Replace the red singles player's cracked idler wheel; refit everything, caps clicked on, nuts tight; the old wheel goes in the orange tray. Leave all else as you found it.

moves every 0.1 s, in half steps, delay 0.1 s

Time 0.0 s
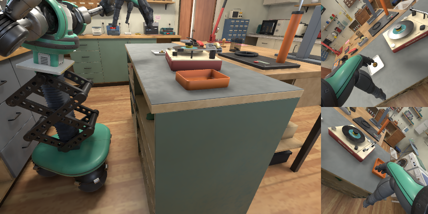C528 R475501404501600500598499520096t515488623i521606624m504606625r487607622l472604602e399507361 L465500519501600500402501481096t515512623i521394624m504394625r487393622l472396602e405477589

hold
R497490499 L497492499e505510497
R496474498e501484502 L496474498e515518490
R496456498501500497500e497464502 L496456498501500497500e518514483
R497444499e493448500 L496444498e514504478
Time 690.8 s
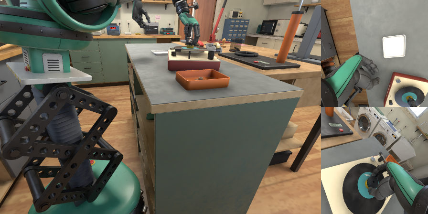C528 R538522475500600500546499411032t514523624i524570625m507571625r490543555l478542550e507466415 L481502524559557444542418461014t515468625i524439625m506439625r490460566l479461560e383453510

R500498500500502500500
hold
Rt506528491m499486495
R501498502500498500500t503516496i498492498m500492497
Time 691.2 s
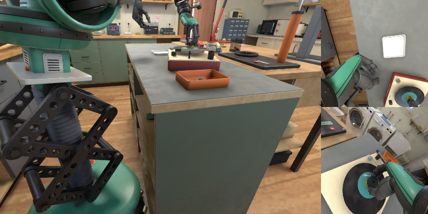C528 R538522475500600500540500408032t514523624i524570625m507571625r490543555l478542550e506467417 L481502524559557444542418461014t515468625i524439625m506439625r490460566l479461560e383453510

R500496500500496500500t500501500i500499500m500499500
R502496499500488500500t499499500i500501500m500501500
R502498499501480502500t500499500i500501500m500501500
R500498500501458502500t500499500i500502500m500502500
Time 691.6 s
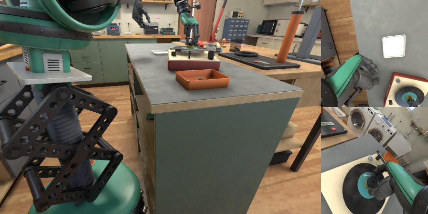C528 R538521475500600499544499410036t514521624i524571625m507572625r490543555l478542550e507467416 L481502524559557444542418461014t515468625i524439625m506439625r490460566l479461560e383453510

R499498498500424500500t500498500i500503500m500503500e533462441
R499500498500398500500t500493500i500507500m500508500r500499502l500499501
R499500498501388502500i500507500m500509500r500498506l501498505e540460410
R499500498501386502500m500504500r500499505l500498504
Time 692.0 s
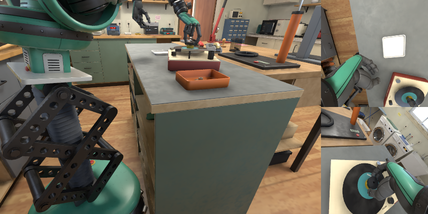C528 R539521475500600500581499441043t514518625i524575625m507576625r490542556l478542551e513460405 L481502524559557443542418461014t515468625i524439625m506439625r490460566l479461560e383453510

R498500497501386502500t500499500r500499507l501499506
R496502498501386502500e535504399
R497500499501388502500r500499504l501499504
R500500500503388501500r500500502l500500502e522518408
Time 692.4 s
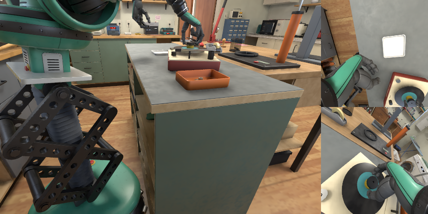C528 R538521474500600500598500519052t514513624i524580625m507580625r490540564l479540557e521457385 L481502524559557444542418461014t515468625i524439625m506439625r490460566l479461560e383453510

R500500500503390501500l500500501
R502500499503394501500
R502500499501402502500
R503500501501408502500
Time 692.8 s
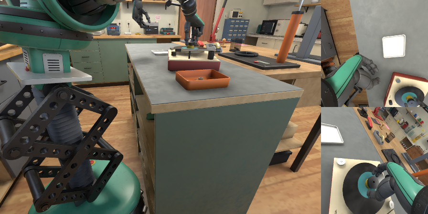C528 R538521474501600499555500584051t514513625i524580625m507580625r490540566l479539559e525463369 L481502524559557444542418461014t515468625i524439625m506439625r490460566l479461560e383453510

R501500502501410502500
R503500501501410502500e511562519
R502500499501406502500
R502502499501396502500
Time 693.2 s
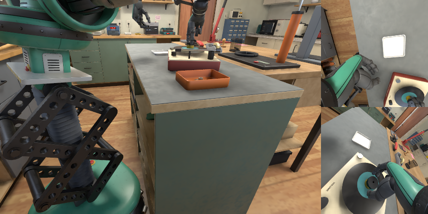C528 R538521475501600499492501600051t514513625i524580625m507580625r490540566l479539559e527472368 L481502524559557444542418461014t515468625i524439625m506439625r490460566l479461560e383453510

R501500502501388502500
R499500503500386500500
R498498501502402499500
R497498499500444500500
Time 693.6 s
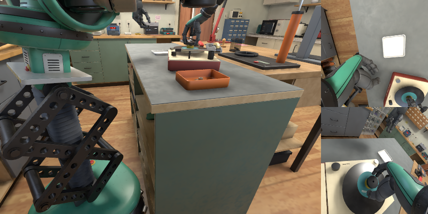C528 R539521475500600500425500566051t514513625i524580625m507580625r490540566l479539559e525480386 L481502524559557444542418460014t515468625i524439625m506439625r490460566l479461560e383453510

hold
R501500497499498498500
hold
Rt501505500i500495500m500496500
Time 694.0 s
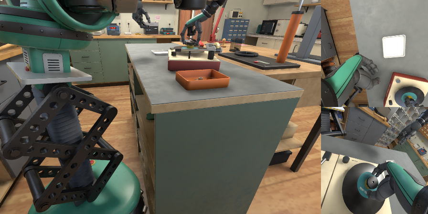C528 R538521475499600500411499546051t514513625i524580625m507580625r490540566l479539559e522480394 L481502524559557444542418461014t515468625i524439625m506439625r490460566l479461560e383453510

Rm500495500
Rt500505500i500495500m500495500
R500498500500502500500t500504500i500495500m500495500
Rt500504500i500495500m500495500
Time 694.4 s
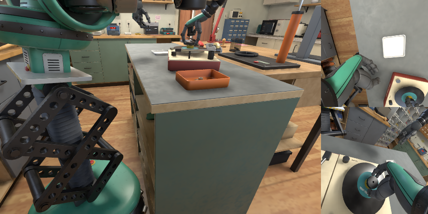C528 R538521475500600500411500546042t515518625i524575625m506576625r490540566l479539559e522480394 L481502524559557444542418461014t515468625i524439625m506439625r490460566l479461560e383453510

R500500500500502500500t500504500i500495500m500495500
Rt500505500i499500500m500495500
R501500497500502500500t500504499i499497499m500499499e502492492
R502500499500518500500t501515497i499492498m500494498r500500498l500500498
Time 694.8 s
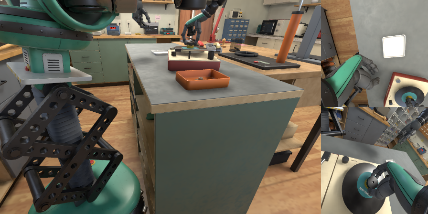C528 R538521475500600500412499547036t515521625i524572626m507571626r490540566l479539559e522480394 L481502524559557444542418461014t515468625i524439625m506439625r490460566l479461560e383453510

R502500499499554498500t502521494i499488497m499491496r500500497
R502500499499584498500t502521495m499490497r500500497l501500497
R501500497500600500500t501522494i498488497m499490497r500500497e519486397
R499500498503604501500t502524493i498486497m500488496r500500497l501501498
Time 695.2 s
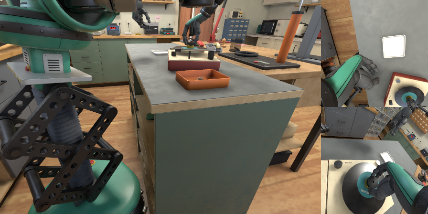C528 R539521475501600499432501573033t516523624i524571625m506571625r490540563l479539557e526479382 L481502524559557444542418461014t515468625i524439625m506439625r490460566l479461560e383453510

R499500498503602501500t502526492i498485497m500487496r500500497l500500498
R500500500500598500500r500500497l500500498
R498500501500594500500i498485496l500500498e495460475
R497500499500594500500r500501497l500501498
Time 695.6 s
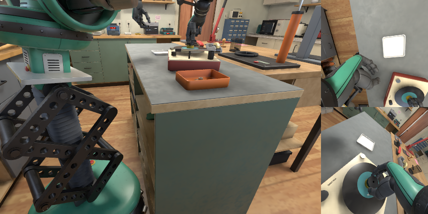C528 R538521474500600500498500600033t515523624i524571626m506571625r490540560l479540554e527474367 L481502524559557444542418461014t515468625i524439625m506439625r490460566l479461560e383453510

R497500499500596500500
R498500501498600501500
R498500501497604499500r500501499l500501499e490472556
R500500500497606499500
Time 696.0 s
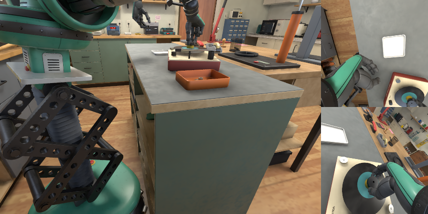C528 R538521474500600501562500578032t514523624i524570625m506571625r490541557l478541552e526467368 L481502524559557444542418461014t515468625i524439625m506439625r490460566l479461560e383453510

R500500500497608499500e482478587
R500500500497608499500r499501499l500501499
R500500500497608499500e471488602
R500498500497608499500
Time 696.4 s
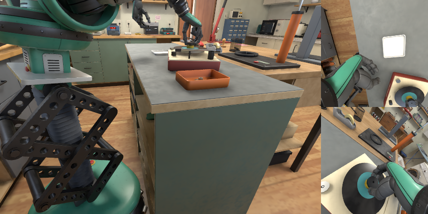C528 R538521475500600501599500514032t514523624i524570625m506570625r490542556l478542551e523463385 L481502524559557444542418461014t515468625i524439625m506439625r490460566l479461560e383453510

R500498500497608499500t504528492i498487497r500501500
R500498500497608499500e454514596
R500498500498608501500e443502594
R500496500498606501500
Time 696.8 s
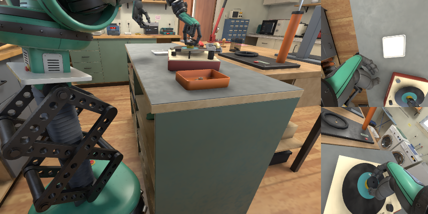C528 R538522475501600501581500442032t514522624i524570625m506570625r490543556l478542551e515464404 L481502524559557444542418460014t515468625i524439625m506439625r490460566l479461560e383453510

R498496501498578501500
Re476512529
R500496500501508502500
hold
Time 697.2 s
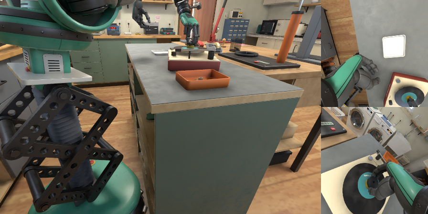C528 R538522475500600500540499409032t514523624i524570625m506570625r490543556l478542551e507467416 L481502524559557444542418461014t515468625i524439625m506439625r490460566l479461560e383453510

Rt505525493i498488497m500488496
R500498500498498501500t502512498i499495499m500495499
R500498500498494501500t500499500i500501500m500501500
R498498501501486502500
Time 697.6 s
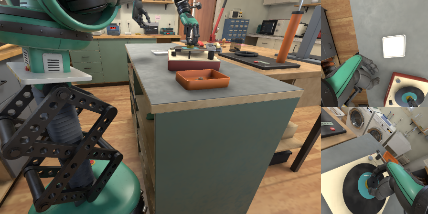C528 R538522475501600500541500409033t513522624i523570625m506570625r490543556l478542551e507467416 L481502524559557444542418461014t515468625i524439625m506439625r490460566l479461560e383453510

R498498501501476502500t500499500i500502500m500502500
R499498498499448503500t500499500i500502500m500502500
R499500498498414501500t500497500i500504500m500504500
R498500497500394500500t501492500i500508500m500508500r500498503l501498503e540458417
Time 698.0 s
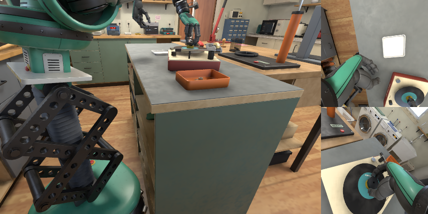C528 R539521475500600500565500424039t514519625i524573626m506573626r490543556l478542551e512462408 L481502524559557443542418461014t515468625i524439625m506439625r490460566l479461560e383453510

R496500498501386502500t501492499i500506500m500506500r500497504l501497504
R496500498499386503500t501496500r500500505l500499504e538478404
R497500499501386502500r500500503l500499502
R497500499501386502500t500502500r500500502l500500502e532504398
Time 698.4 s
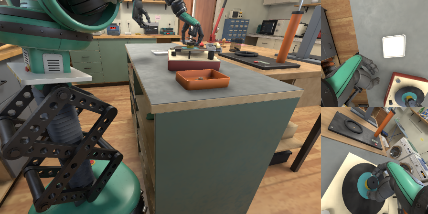C528 R539521475500600500599500484053t515512624i524579626m506580626r490541560l478540554e518458394 L481502524559557444542418461014t515468625i524439625m506439625r490460566l479461560e383453510

R497502499501388502500r500500502
R500500500503390501500r500500502l501500502e520520409
R500500500503390501500r500500502
R501498497501396502500r500500502l500500502
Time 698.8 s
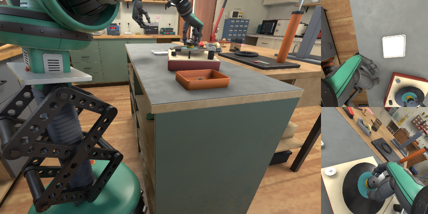C528 R538521475500600500573500569051t515514624i524579626m506580626r490541563l478540557e524461370 L481502524559557444542418461014t515468625i524439625m506439625r490460566l479461560e383453510

R502500499501404502500r500500502l500500502
R503500501503408501500
R504500502501410502500r500499501
R503500501501410502500r500499501e510560525
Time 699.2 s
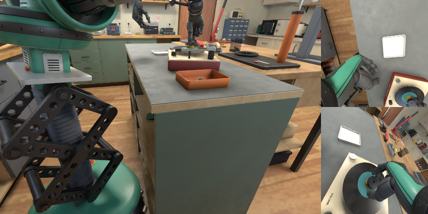C528 R538521474501600500519500598051t515514624i524579626m506580626r490541565l478540559e526467366 L481502524559557444542418461014t515468625i524439625m506439625r490460566l479461560e383453510

R500500500501404502500
R502502499501394502500
R499498503500388500500
R498500501500386500500
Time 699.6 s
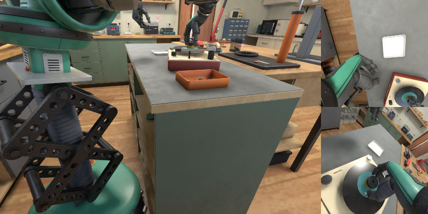C528 R539521474500600500444500583051t515514624i524579626m506580626r490540566l478540559e526479381 L481502524559557444542418460014t515468625i524439625m506439625r490460566l479461560e383453510

R496498501500412500500
R497498499500456500500
hold
hold
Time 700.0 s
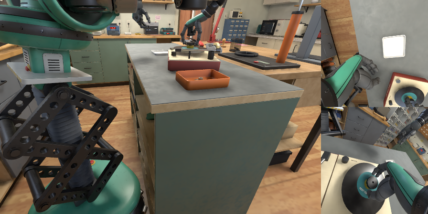C528 R538521475499600501411499546051t515514624i524579626m506580626r490540566l478540559e523480394 L481502524559557444542418461014t515468625i524439625m506439625r490460566l479461560e383453510

hold
hold
R499500503
R499500503
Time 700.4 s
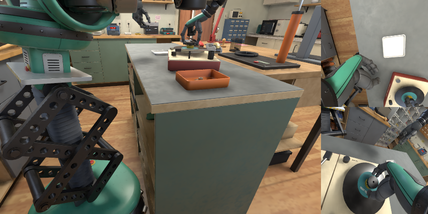C528 R538521474500600500411500546051t515514624i524579626m506580626r490540566l478540559e522480394 L481502524559557444542418461014t515468625i524439625m506439625r490460566l479461560e383453510

hold
R500500500
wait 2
Rt500503500i500496500m500496500
R500500500500502500500t500505500i500495500m500494500
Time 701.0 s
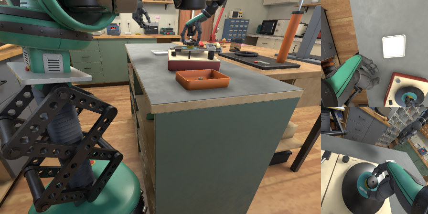C528 R538521475500600500411500546051t515514624i524579626m506580626r490540566l478540559e522480395 L481502524559557444542418461014t515468625i524439625m506439625r490460566l479461560e383453510

Ri500495500
R499500498500502500500t500504500i500494500m500494500
R499498498t500504500i500494500m500494500
R500498500500502500500t500504500i500494500m500494500
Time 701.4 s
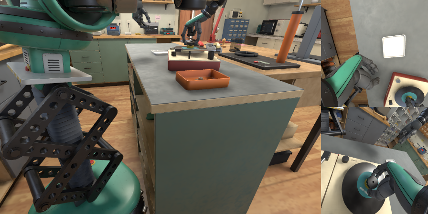C528 R538522475500600500412500547038t515519624i524572626m506572626r490540566l478540559e522480394 L481502524559557444542418461014t515468625i524439625m506439625r490460566l479461560e383453510

Rt500504500i500499500m500499500
R502500499500508500500t500506499i499496499m500496498e504494488
R502500499500542500500t501516496i499491497m500492496r500500497l501500498e518492449
R502500499500578500500t502526493i498485496m500487495
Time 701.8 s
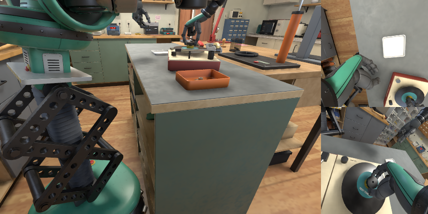C528 R538522475500600500414500552034t515521624i524571626m506570625r490540566l478540559e523480393 L481502524559557444542418461014t515468625i524439625m506439625r490460566l479461560e383453510

R501498497500598500500t503527492i498485496m500488496r500500497l501500497
R498498497500604500500t503527492i498484496m500487496r500500497e514482403
R498498497502602499500r500500497l500500498
R497500499503600501500t505527492r500500497l500500498
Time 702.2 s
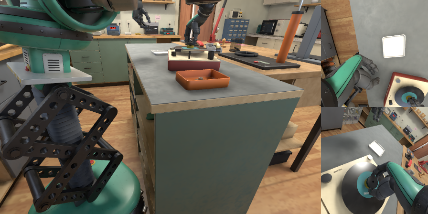C528 R539522475500600499467501594031t513523624i524570625m506568625r490540562l479540556e527477374 L481502524559557444542418461014t515468625i524439625m506439625r490460566l479461560e383453510

R497500499501596502500r500500497l500500498e496466466
R496500501500594500500
R496500501499594498500r500501497l500501498
R494500502499598498500e494468531
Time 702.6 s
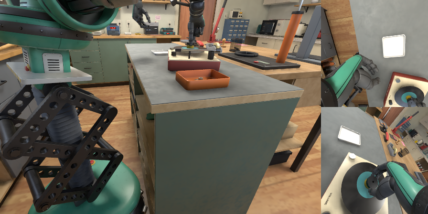C528 R539522474500600500535500594031t513523624i524569625m506568625r490540559l479540554e526471366 L481502524559557444542418460014t515468625i524439625m506439625r490460566l479461560e383453510

R494500502499602498500
R495500503499604498500t507528492r500501499l500501498e487470567
R497500502499606498500
R498498504499608498500
